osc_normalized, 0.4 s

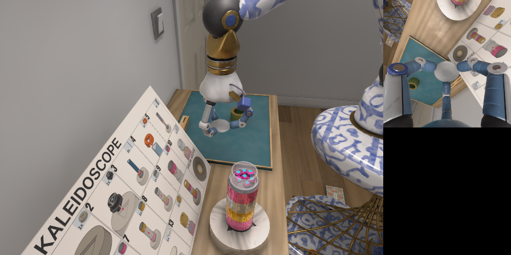R 391 395 1003, 1 0 -100, 88 48 1, 43, tips 0 -31 133, 26 14 132, -26 13 132. Base. Camera 158 806 1364, 49 -63 -61, -81 -58 -5

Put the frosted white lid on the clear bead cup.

[-0.377, 0.374, 0.264, 0.003, 0.002, -0.001, 0.60, 0.000, 0.000, 0.000, 0.000, 0.000, 0.000, 0.000, 0.000, 0.000, 0.000, 0.000, 0.000]
